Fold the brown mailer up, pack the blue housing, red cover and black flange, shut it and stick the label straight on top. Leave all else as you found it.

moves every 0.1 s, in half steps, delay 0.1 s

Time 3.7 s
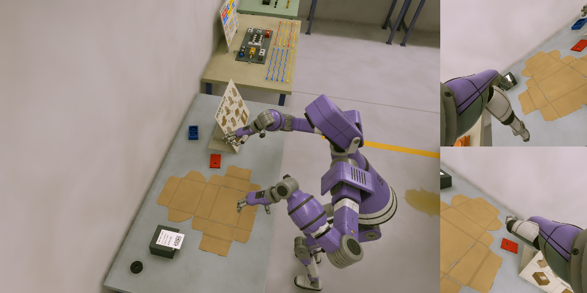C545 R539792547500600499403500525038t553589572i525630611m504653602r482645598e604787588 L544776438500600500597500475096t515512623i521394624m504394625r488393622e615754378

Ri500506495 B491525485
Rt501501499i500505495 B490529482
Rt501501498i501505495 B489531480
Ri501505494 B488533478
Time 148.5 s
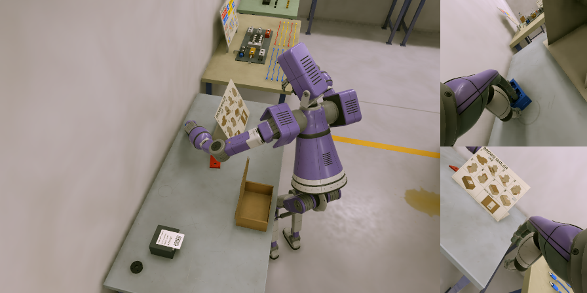C545 R631813707483598506402483503043t515518624i521576625m504576625r487576622e689790642 L467844629491597522506523403020t515471624i521436625m504436625r488435622e510789535

hold
Li500500501
L500508500e491482500
Le482466499
Le483464502
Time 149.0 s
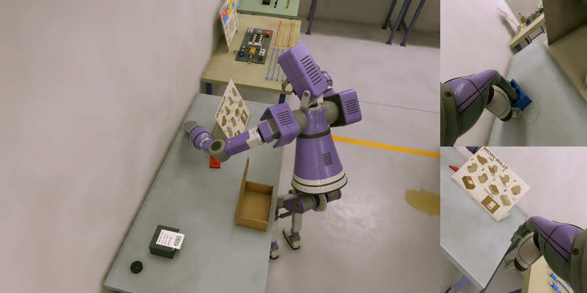C545 R631813707483598506402483503043t515518624i521576625m504576625r487576622e689790642 L467844630491597523506523403019t515471624i521437625m504436625r488435622e509787535

Le485464503
Le485464506
Li500498500e489470508
Le491472509
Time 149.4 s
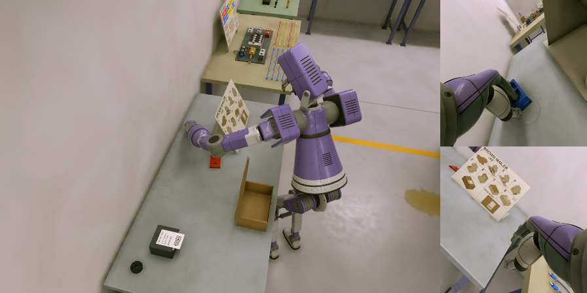C545 R631814707483598505402483503043t515518624i521576625m504576625r487576622e689790642 L467844630491597523506523403019t515471624i521437625m504436625r488435622e505779535

Le491472509
Li501498501e492474510
Li501497501e494478510
Le494478510
